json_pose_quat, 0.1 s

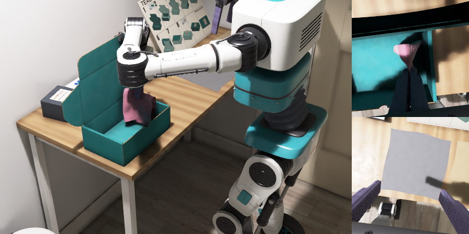R 369 -249 238, 18 0 -98, 0 -100 0, 116. L 436 223 137, 0 1 -100, 0 -100 -1, 3. Base. Camera -510 1440 1106, 45 -69 -57, -84 -54 0
{"right": {"position": [0.369, -0.249, 0.238], "rotation": [0.001, 0.996, 0.000, 0.090], "gripper": 0.116}, "left": {"position": [0.436, 0.223, 0.137], "rotation": [0.003, -1.000, -0.001, 0.002], "gripper": 0.003}, "base": [0.000, 0.000, 0.000]}

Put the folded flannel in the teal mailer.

{"left": {"position": [0.435, 0.240, 0.118], "rotation": [0.002, -1.000, -0.001, 0.002], "gripper": 0.000}}
